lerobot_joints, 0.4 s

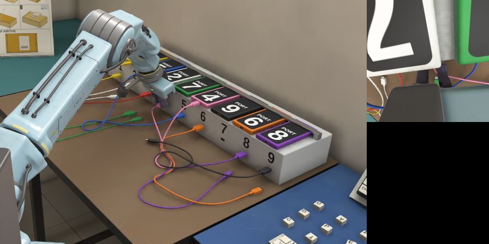R joints 27 61 20 59 -53 58 39, 741 -259 39, 22 -26 -94, -78 -63 0, 14. Torso joints 458. Base. Camera -578 -298 679, 88 -2 -47, 0 -100 6
{"j1.pos": 27.0, "j2.pos": 60.9, "j3.pos": 20.4, "j4.pos": 59.4, "j5.pos": -53.4, "j6.pos": 57.6, "j7.pos": 38.6, "grip.pos": 20, "t1.pos": 457.5, "forward.pos": 0.0, "left.pos": 0.0, "turn_left.pos": 0.0}

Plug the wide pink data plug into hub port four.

{"j1.pos": 27.1, "j2.pos": 60.9, "j3.pos": 20.6, "j4.pos": 59.2, "j5.pos": -53.2, "j6.pos": 58.2, "j7.pos": 38.1, "grip.pos": 41, "t1.pos": 457.6, "forward.pos": 0.0, "left.pos": 0.1, "turn_left.pos": 0.1}
